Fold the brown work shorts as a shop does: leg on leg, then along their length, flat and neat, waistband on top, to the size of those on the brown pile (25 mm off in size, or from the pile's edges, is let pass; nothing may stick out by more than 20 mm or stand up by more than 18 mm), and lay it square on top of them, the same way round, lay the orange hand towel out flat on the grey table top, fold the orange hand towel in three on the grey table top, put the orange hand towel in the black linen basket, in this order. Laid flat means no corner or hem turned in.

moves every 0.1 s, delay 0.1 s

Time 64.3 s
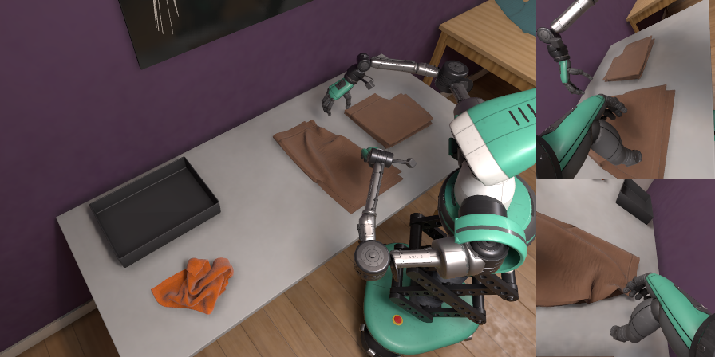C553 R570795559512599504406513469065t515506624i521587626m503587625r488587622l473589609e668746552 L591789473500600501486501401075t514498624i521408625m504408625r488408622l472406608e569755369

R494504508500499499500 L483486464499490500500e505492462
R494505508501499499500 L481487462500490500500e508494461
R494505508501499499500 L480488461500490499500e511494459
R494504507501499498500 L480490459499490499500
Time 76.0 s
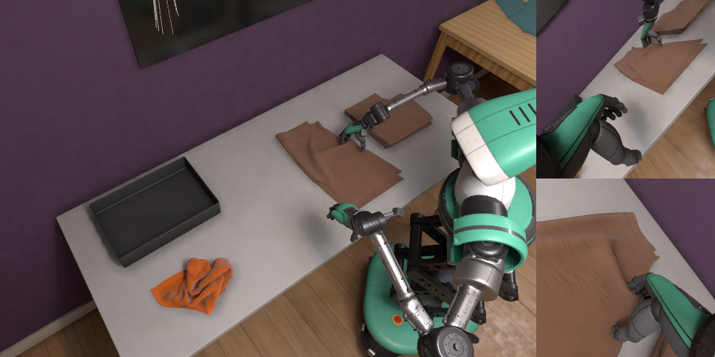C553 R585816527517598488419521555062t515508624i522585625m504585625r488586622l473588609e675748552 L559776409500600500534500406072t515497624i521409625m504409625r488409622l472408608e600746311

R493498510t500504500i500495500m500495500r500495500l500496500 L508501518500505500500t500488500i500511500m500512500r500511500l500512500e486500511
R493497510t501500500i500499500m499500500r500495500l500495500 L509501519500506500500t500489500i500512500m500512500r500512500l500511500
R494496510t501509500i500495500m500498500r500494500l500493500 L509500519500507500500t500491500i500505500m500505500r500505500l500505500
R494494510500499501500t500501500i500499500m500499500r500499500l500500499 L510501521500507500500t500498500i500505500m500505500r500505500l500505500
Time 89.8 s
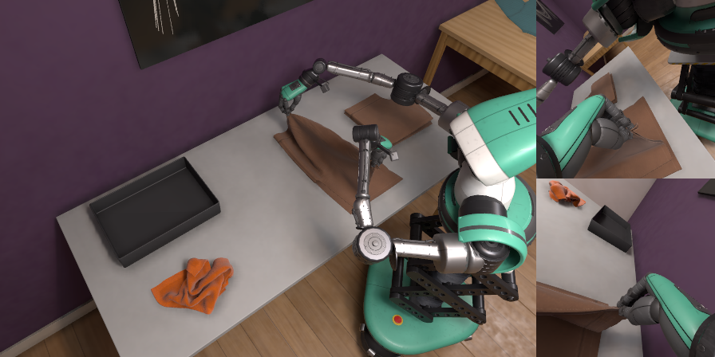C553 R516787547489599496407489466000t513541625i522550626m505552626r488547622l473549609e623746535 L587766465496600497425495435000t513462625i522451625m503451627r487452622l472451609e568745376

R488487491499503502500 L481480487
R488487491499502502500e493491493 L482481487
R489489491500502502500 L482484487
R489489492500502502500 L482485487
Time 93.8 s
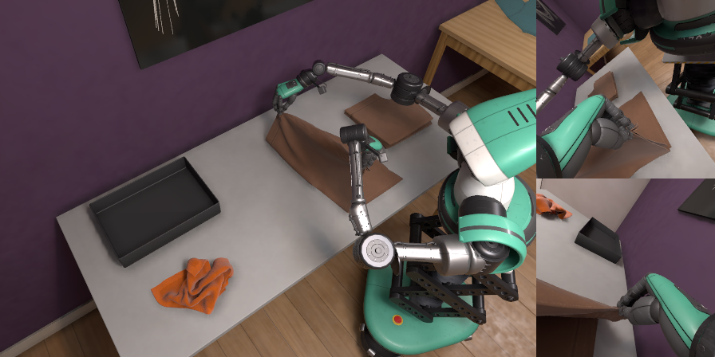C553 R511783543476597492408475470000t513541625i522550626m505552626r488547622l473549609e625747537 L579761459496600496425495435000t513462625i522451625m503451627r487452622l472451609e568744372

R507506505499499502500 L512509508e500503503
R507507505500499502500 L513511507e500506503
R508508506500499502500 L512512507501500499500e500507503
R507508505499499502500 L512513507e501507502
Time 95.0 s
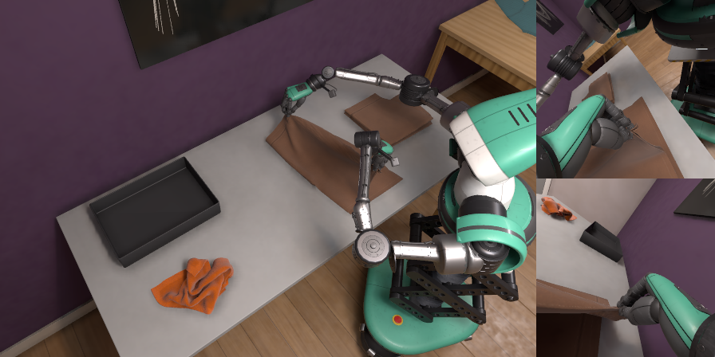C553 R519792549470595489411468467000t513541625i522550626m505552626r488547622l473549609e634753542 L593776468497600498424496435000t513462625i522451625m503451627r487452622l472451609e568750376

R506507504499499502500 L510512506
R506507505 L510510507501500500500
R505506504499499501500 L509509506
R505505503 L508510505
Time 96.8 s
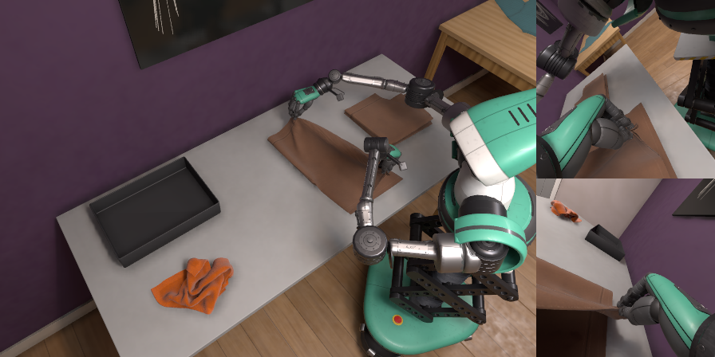C553 R527801554465592485415462465000t513541625i522550626m505552626r488547622l473549609e642759545 L605790476499600499424499435000t513462625i522451625m503451627r487452622l472451609e570757383

R511511506499498502500 L515517509
R511511507499498503500 L516517510e503505509
R511511508499499503500 L516518510501500499500e503506509
R511512508499498503500 L515518510
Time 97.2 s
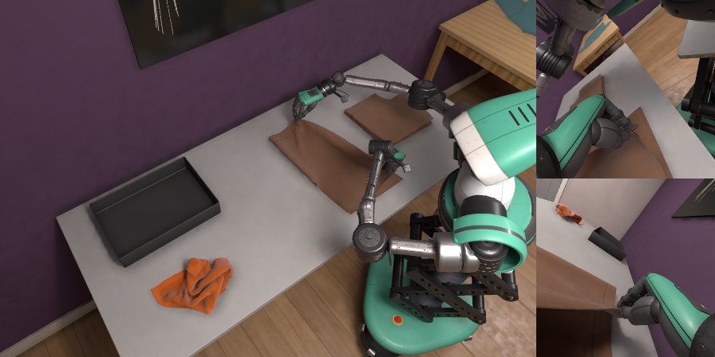C553 R531805556462591483417459463000t513541625i522550626m505552626r488547622l473549609e645762545 L611797479500600500424499435000t513462625i522451625m503451627r487452622l472451609e571760386

R511513507499498502500 L515519510502500498500
R510512507499498502500 L514518510
R509511507499499502500e503503500 L513518509502500499500
R508512506499499502500e502503500 L511518508501500499500
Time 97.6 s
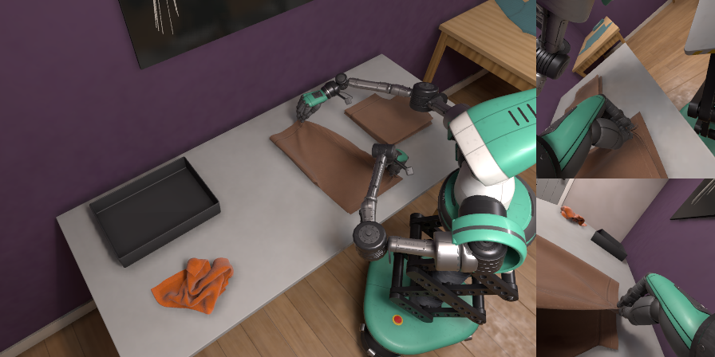C553 R535810559460590481419456462000t513541625i522550626m505552626r488547622l473549609e647765545 L616805484502600501424502435000t513462625i522451625m503451627r487452622l472451609e573764390

R507512506 L510518506501500499500
R506512505500500501500 L508517505501500499500
R505509504500500501500 L506515504501500499500i496525486
R504508503500500501500 L505512503501500499500
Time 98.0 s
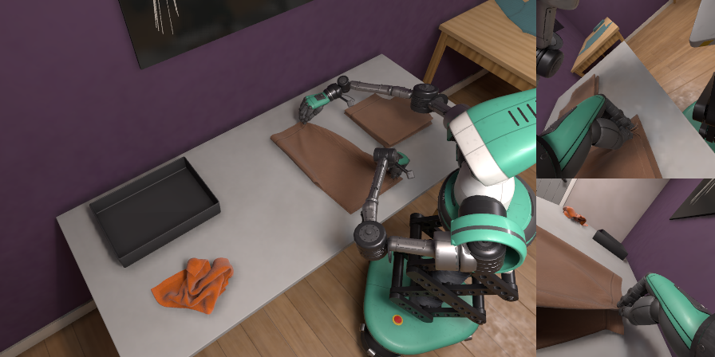C553 R538815561458589480420454461000t513541625i522550626m505552626r488547622l473549609e648766545 L620812487503600503424504435000t513462625i522451625m503451627r487452622l472451609e575768392

L503507501
R501501500
hold
hold
L501500500
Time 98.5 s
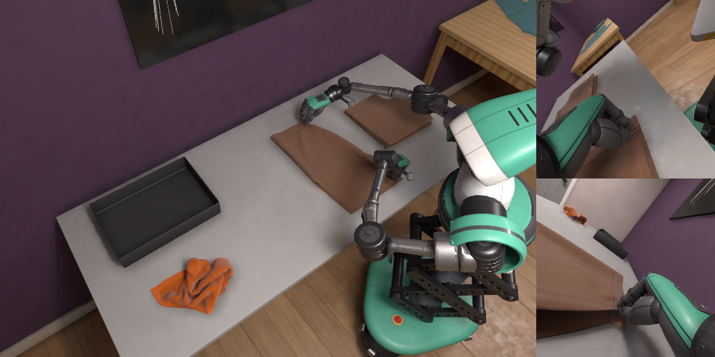C553 R539817562458588480420453461000t513541625i522550626m505552626r488547622l473549609e649767545 L621815487504600503424505435000t513462625i522451625m503451627r487452622l472451609e576770393

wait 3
R500499500t508540477i496478489m500488493r500502500l499502500 L501500500t508459478i497521489m502512493r500498500l500498500
R500498500t505518491i498498499m500500497r500508500l498511501 L502499501t505481492i499501499m501497498r499488501l498489501
R501497500500500499500t503491499i499514501m500515499r499518501l497520501 L503499501t503509499i500481501m501485499r499478501l499477501
R502497500t503480500i499517500m501520500r500520500l500521500 L503499502t503520500i499481500m501478499r500478500l500477500
R502497501501500498500t503476500i499521498m501518499r501514500l501513499 L503499502t503525501i499478499m501481499r501486499
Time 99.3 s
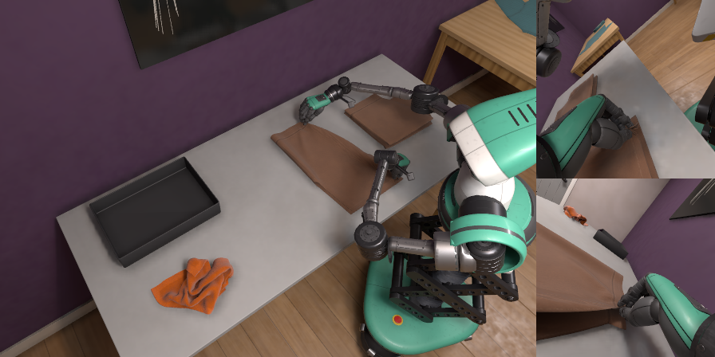C553 R539816562458589480420454462005t514539623i521557626m504561625r487559622l470563611e649767545 L622815488504600503424505435006t514462623i521441626m504441626r486437623l470435611e576770393

R502497501t500484501i500514499m500508500r501510499l501507499 L503499502t500515500i500488499r501492499l502492499
R501496500501500498500t500495500i500506500m500501500l501504499 L503499502t500504500
R502497500t500501500 L503499502m500499500
R502496500t500502500 L503498502
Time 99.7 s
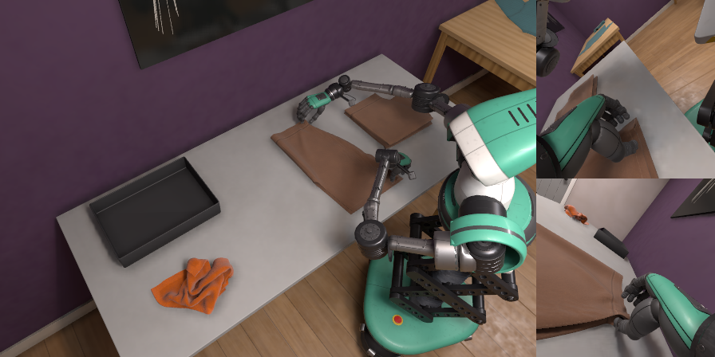C553 R540815562461590481419456461039t515520624i521574625m504573625r488572622l472574609e649765546 L623814489504600503424505435041t515482624i521425625m504425625r487425622l473423609e576770395

R502496500500500499500i500499500 L503498502i500501500
R501497500501500498500 L503499502
R501497500 L503499502
R501497500501500499500
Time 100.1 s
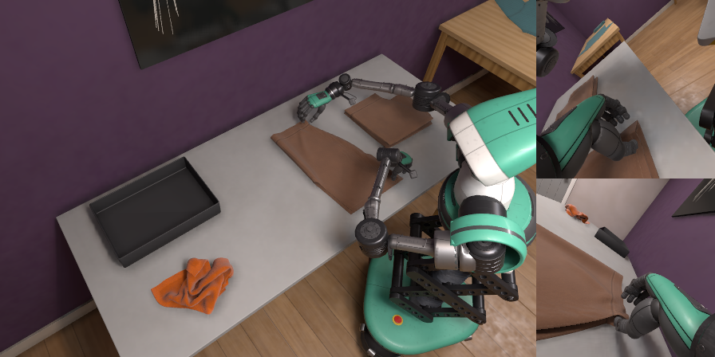C553 R540814562462591482418458461036t515521624i521573626m504572625r488573622l472575609e650764546 L624814490504600503424505435040t515481624i521426625m504425625r487425622l473423609e577770396

L502499501
R501498500500500499500
hold
L500500500
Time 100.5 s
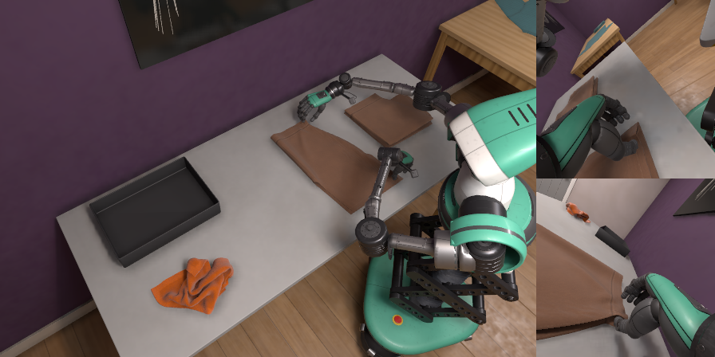C553 R541813562463591483418459460036t515521624i521572626m504572625r488573622l472575609e650764547 L625814490504600503424505435040t515481624i521426625m504425625r487425622l473423609e577770396

hold
Rt500497500i500503500m500503500r500503500l500503500 L500498500t500503500i500497500m500497500r500497500l500497500
R501495500501500499500t500492500i500508500m500508500r500508500l501506500 L500491500500499500500t500508500i500491500m500492500r500491500l500493500
R502490500501501498500t500486500i500513500m500513500r500513500l500513500 L500483500t500514500i500486500m500487500r500486500l500489500e496490500
R503485500501501497500t500486500i500514500m500514500r500514500l501511500 L500478499500498500500i500488500m500489500e496487500
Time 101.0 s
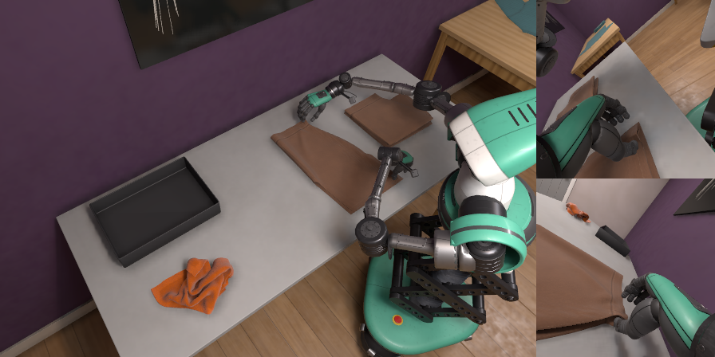C553 R541812562464592483417460460046t515516624i521578626m504578625r488578622l473580609e651763547 L625812490504600503425505434051t515486624i521420625m504420625r487419622l473418610e576768396

R503484500501502497500 L500476499500498500500e496487500
R503483499502502496500 L499476499500498500500l500497499
R503484498502502496500l500501500 L499479499500497500500
R502483498502502496500l499502500 L498482498500495500500
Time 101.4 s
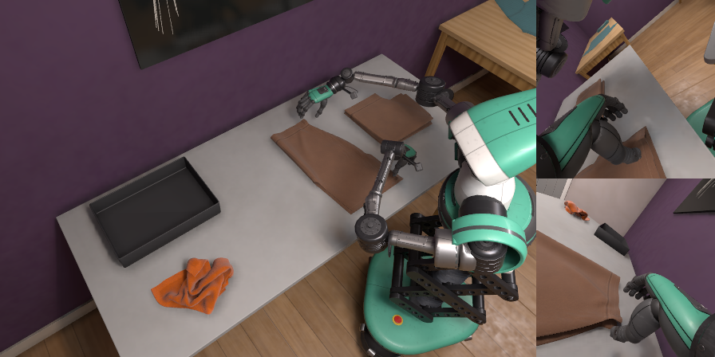C553 R542806562469594486414465462070t515505624i521589626m504589625r488590622l473589609e653759549 L625802490504600504427505432069t515495624i521411625m504411625r487411622l473410609e575763396

R503484497502502496500l499502499 L497487498500493500500
R503485495502502495500 L495490496499490500500
R503487495502502495500 L492490495499488500500
R503489494501503496500 L489490492499487500500
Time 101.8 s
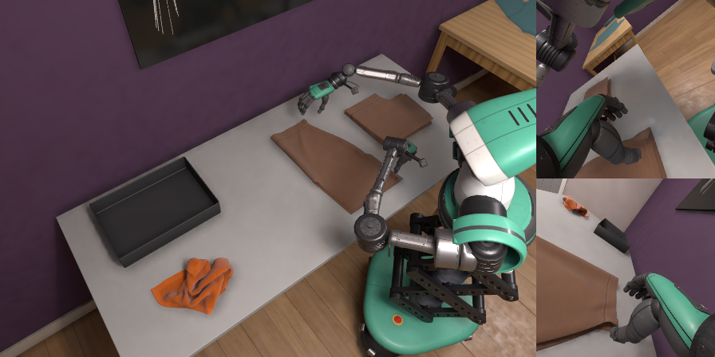C553 R543799561474596490411472464070t515504624i521589626m504589625r488590622l473588609e655755550 L623797489503600503435505424069t515496624i521411625m504411625r487410622l473410609e573760393

R503490493501504497500 L485491490499486500500
R503491490501504497500 L482492487499486500500
R502491486501504497500 L479492485500486501500
R502492483501504496500 L476492483499485501500
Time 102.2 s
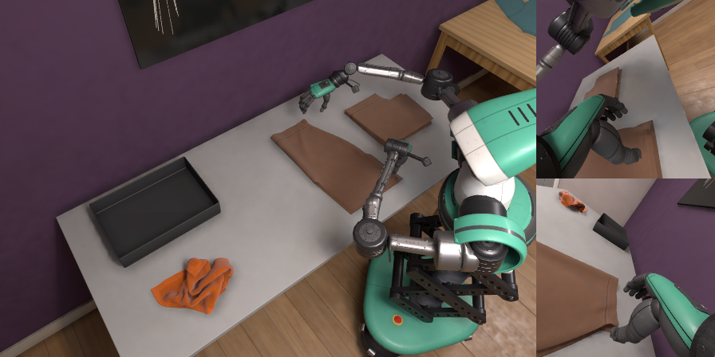C553 R544796559477597492409476467070t515504624i521590626m504589625r488590622l473588610e657753550 L617793485503600503450504414069t515496624i521411625m504411625r487410622l473410609e571758387

R502492480501504496500 L473492482499485500500e495490473
R502493478501504497500 L471493481499485500500
R501493477500505497500 L469494480499484500500
R501493474500505497500e502493501 L468495478499484500500
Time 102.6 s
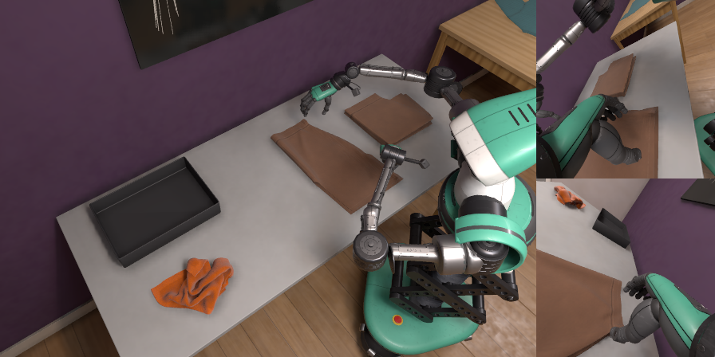C553 R545793551482598495406481473070t515504624i521590626m504589625r488590622l473588610e659751551 L606790478502600503469503405069t515496624i521411625m504411625r487410622l473410609e569755376

R501494473501505496500 L466495477499484501500
R500495472501504496500 L466496477499484501500
R500496472501504496500 L465496478499484500500
R500496472501505497500 L466498478498484500500
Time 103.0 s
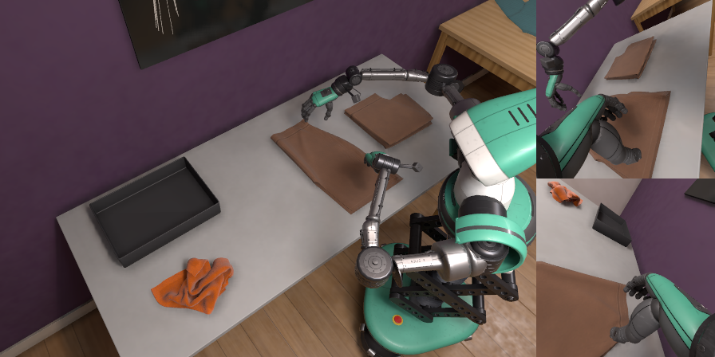C553 R546790540486599497403486479070t515504624i521590626m504589625r488590622l473588610e659749551 L593788468500600502492502400069t515496624i521411625m504411625r487410622l473410609e569753363

R500497473501505497500 L467498479498484500500
R500499475500505497500 L470498480499483500500e505494478
R500499477499505497500 L471499481500483500500e505494479
R500500477499504498500 L471500482500484500500
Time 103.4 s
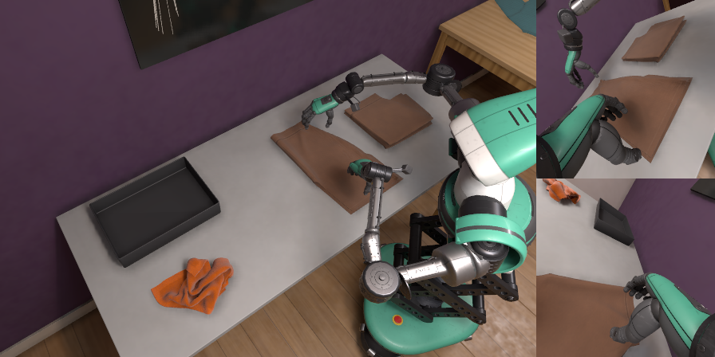C553 R545789528491600499401491487070t515504624i521590626m504589625r488590622l473588610e656748551 L578787458501600501519500402069t515496624i521411625m504411625r487410622l473410609e571751350

R500500477499504498500 L471500482500484499500
R499500478498504498500 L472499482501484499500
R499500478498504498500e491497498 L473500482501484499500
R500500478498504499500 L473500483501485499500
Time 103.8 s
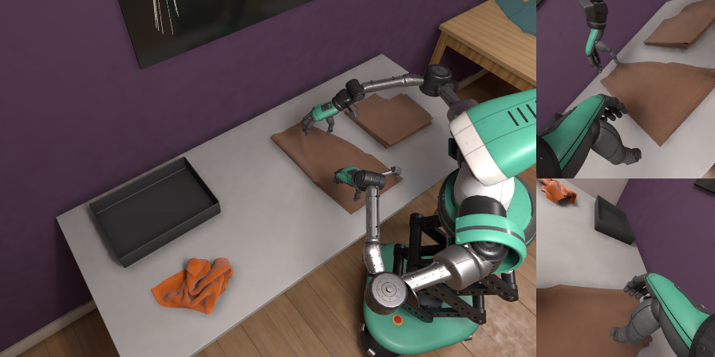C553 R545789520493600497401493493070t515504624i521590626m504589625r488590622l473588610e653749550 L567787452502600502539501408069t515496624i521411625m504411625r487410622l473410609e573751344

R499499479499504499500 L472500484501485499500
R499500479498504498500 L473501484501485499500
R498500480498504498500 L473501484501485499500
R498499480499503499500 L474500484501486499500
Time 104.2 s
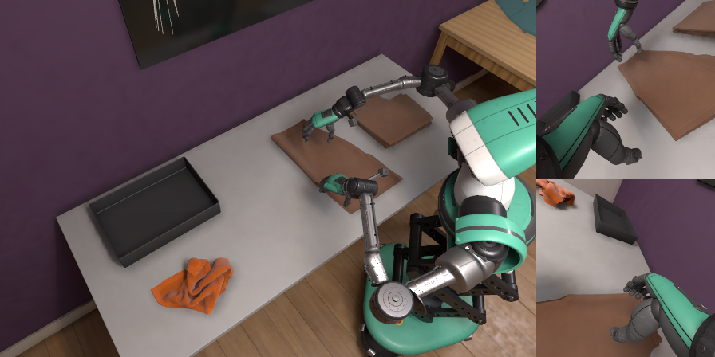C553 R545789510495600495400495499070t515504624i521590626m504589625r488590622l473588610e648748549 L554788444503600504560501420069t515496624i521411625m504411625r487410622l473410609e576751338

R499499480499503499500 L475500484501486499500
R499499481499503499500 L476500485501487499500
R499500482498504499500 L476500486500487499500
R498500483498503499500 L477500487500488499500e502496497
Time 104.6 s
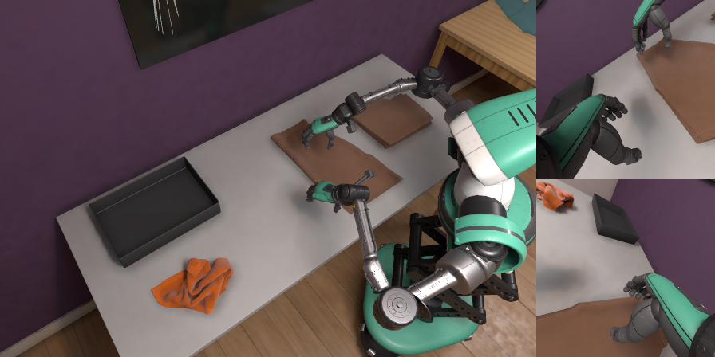C553 R544789502496600493400497503070t515504624i521590626m504589625r488590622l473588610e645749547 L545788438504600506573501432069t515496624i521411625m504411625r487410622l473410609e578752336

R498500483499503499500 L478501488501488499500
R498500484499503499500 L479501488501489500500
R499501485499503499500 L481502488500489499500
R498499486499502499500 L482500489500490499500
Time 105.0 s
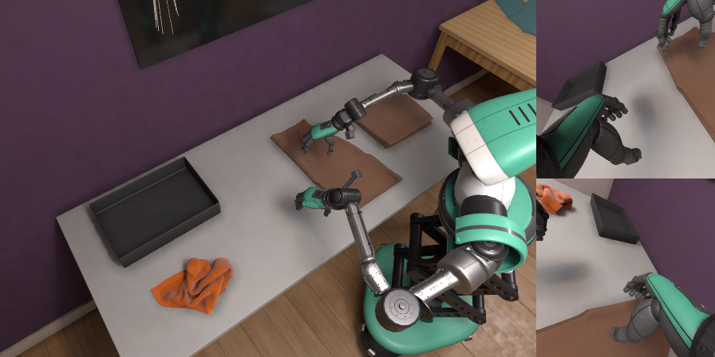C553 R543789495497600491400498508070t515504624i521590626m504589625r488590622l473588610e640749546 L536788433504600508584501445069t515496624i521411625m504411625r487410622l473410609e578751335

R499499487499502499500 L483500490501491500500
R499499488499502499500 L484500491501492500500
R499500490499502499500 L486501492500493500500
R499500494 L492500495500496500500
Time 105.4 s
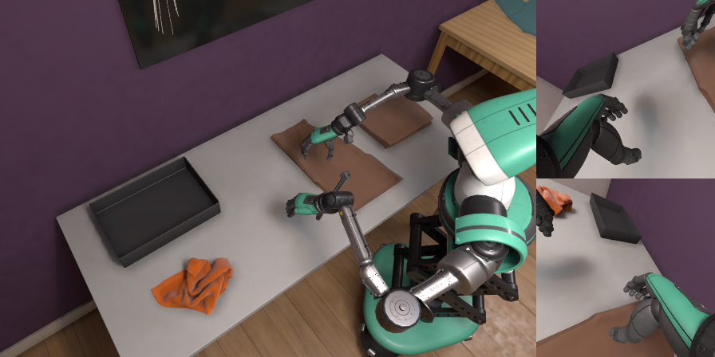C553 R543789489499599490401500512070t515504624i521590626m504589625r488590622l473588610e636749543 L528789428504599510591500458069t515496624i521411625m504411625r487410622l473410609e578751334

L497500498500498500500
hold
hold
B500500499
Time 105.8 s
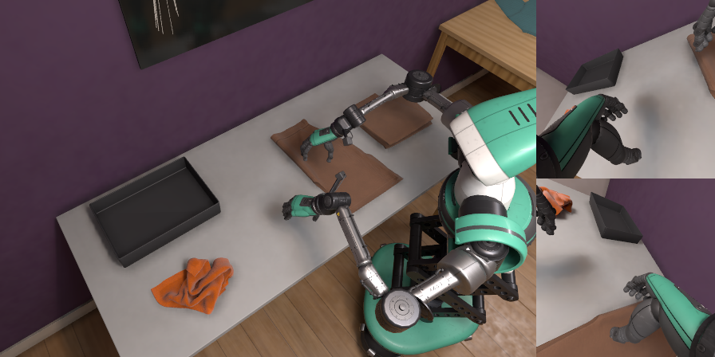C553 R543789488499599489401500513070t515504624i521590626m504589625r488590622l473588610e635749543 L526789428504599510592500461069t515496624i521411625m504411625r487410622l473410609e578751334

B500502493
B500506482
B501511469
R500499499 B501516457
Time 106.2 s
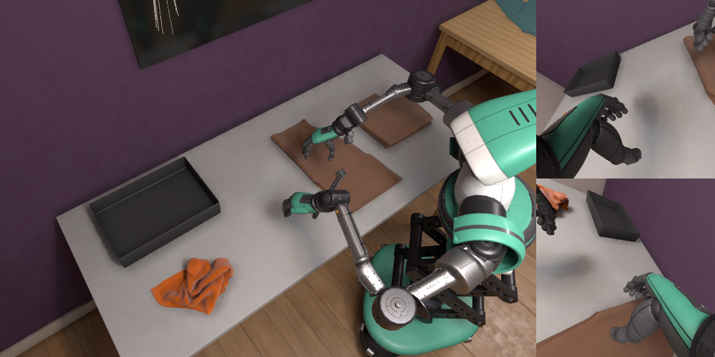C553 R545789492498599489402500517070t515504624i521590626m504589625r488590622l473588610e640749542 L526789432504599509590500456069t515496624i521411625m504411625r487410622l473410609e574751337

L500500499 B502520446
B502523436
B503526428
B503527423
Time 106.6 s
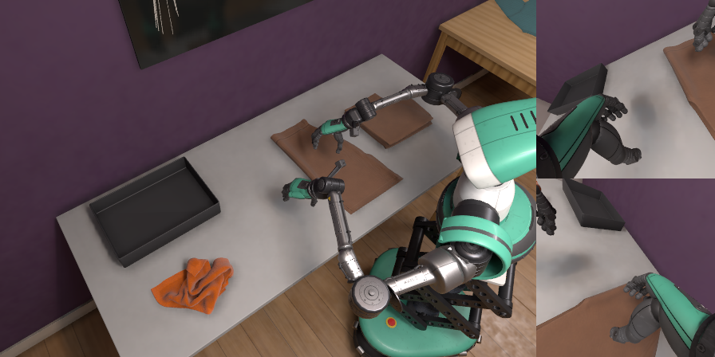C553 R554789503497599490405500532070t515504624i521590626m504589625r488590622l473588610e653749539 L526789446506599509582500443069t515496624i521411625m504411625r487410622l473410609e562751343

B503528421
B503528420
B503528421
B503527425
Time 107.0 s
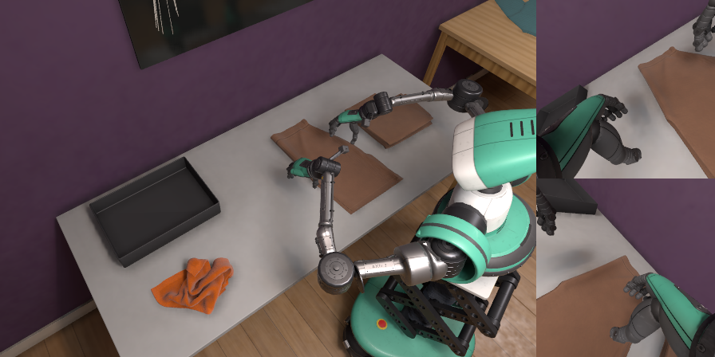C553 R571789516495599491415500552070t515504624i521590626m504589625r488590622l473588610e675749529 L531789468508599507567500426069t515496624i521411625m504411625r487410622l473410609e542751359

B502524432
B502521441
B502517451
B501514462
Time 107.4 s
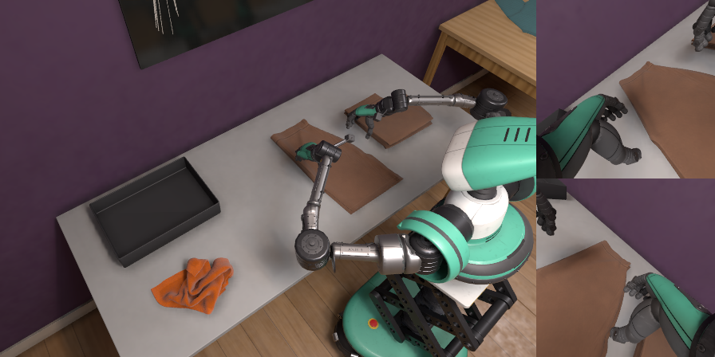C553 R587789524493599492426500568070t515504624i521590626m504589625r488590622l473588610e693749517 L539789484509599506552500415069t515496624i521411625m504411625r487410622l473410609e529751376

B501509474
B500504487
hold
hold
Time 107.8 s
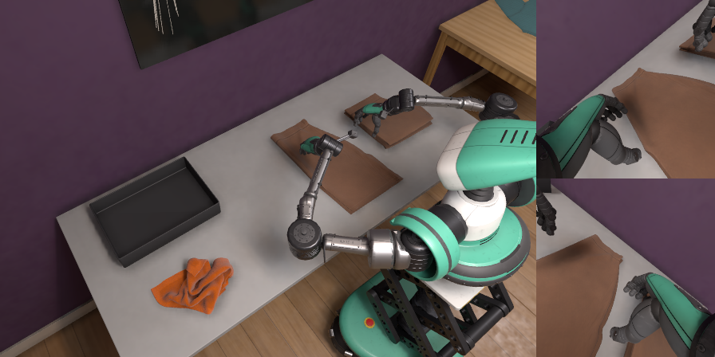C553 R593789526493599492431500572070t515504624i521590626m504589625r488590622l473588610e699749511 L542789489509599505547500412069t515496624i521411625m504411625r487410622l473410609e524751384

hold
hold
R498504498t500502500m500498500r500498500l499502499 L501504501t500498500i500502500m500502500r500502500l499500500
R497509497t500504500m500499500 L503509502t500496500i500503500m500501500
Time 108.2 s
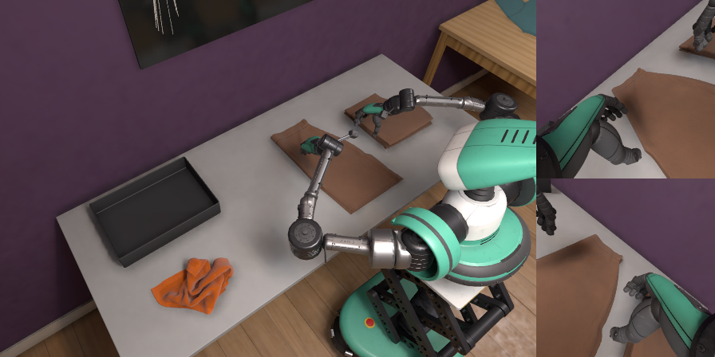C553 R593789526492599493431500572070t515504624i521590626m504589625r488590622l473588610e699749511 L542789489509599505547500412069t515495624i521411625m504411625r487410622l473410609e524751384

R497514497500501500500t500510500i500496500m500497500 L505513503500499500500t500498500i500502500m500501500
R497516497t500502500i500501500m500499500 L505515503l500499500
R496518496500501500500t500498500i500499500 L506517503
R496519496500501500500 L506519503500499500500
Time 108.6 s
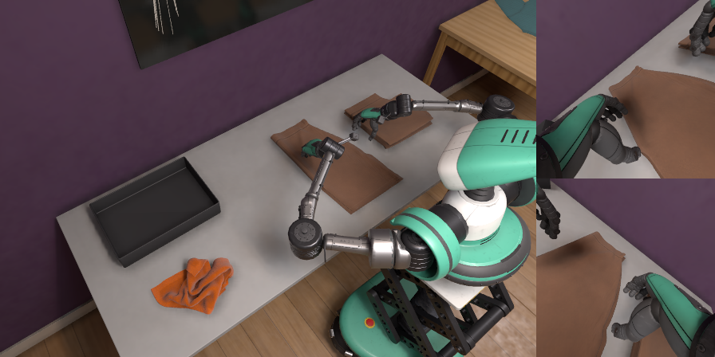C553 R591795525492599493431500573063t515510624i521589626m504587625r488588622l473586610e698751511 L544795491509599505548500412065t515493624i521413625m504412625r487412622l472411609e524753385

R497521496t500497500 L505520503
R497521497500501500500i500499500 L504521502500499500500
R498522497500501500500 L503521502
R498521498 L502521502500499500500
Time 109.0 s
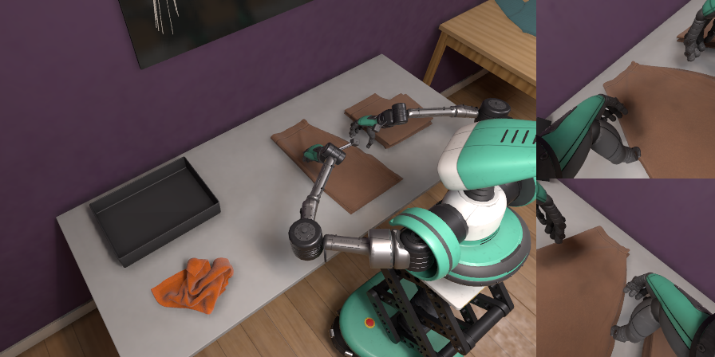C553 R590804523493599493432500574066t515507624i521588626m504587625r488588622l473586610e697755511 L546803492509599505549500413065t515493624i521413625m504412625r487412622l472410609e525757387

R499521499501501500500 L501521501
R499520500e498505499 L501519500e501505500
R500519500500501500500e499504499 L501518500e501504500
R500517500 L501516499e501504500
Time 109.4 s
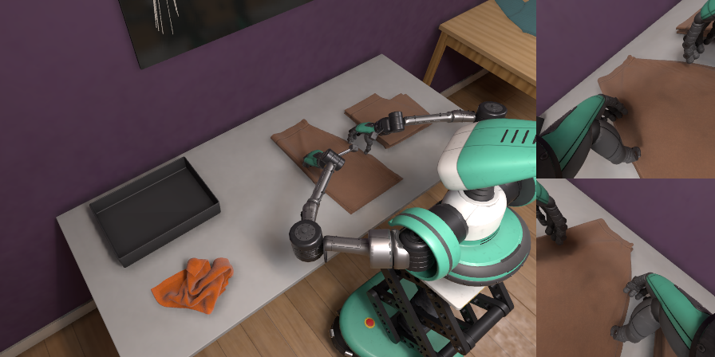C553 R589814523493599493433500574066t515507624i521587626m504587625r488588622l473586610e696758510 L546813492509599505549500413065t515493624i521413625m504412625r487412622l472410609e526760388

R500515500 L500515499
R500512500 L500512500
R500507500 L500507500
Lt500501500
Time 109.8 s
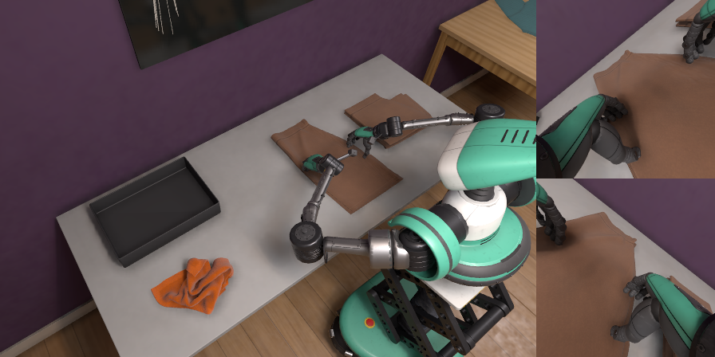C553 R589819523493599493433500574066t515507624i521587626m504587625r488588622l473586610e695760510 L546817492509599505549500413065t515493624i521413625m504413625r487413622l472410609e527762388

hold
Lr500499500
hold
R501501500501500501500 L501502500501499500500
Lt499500500
R500501500501500501500 L501502499501500500500
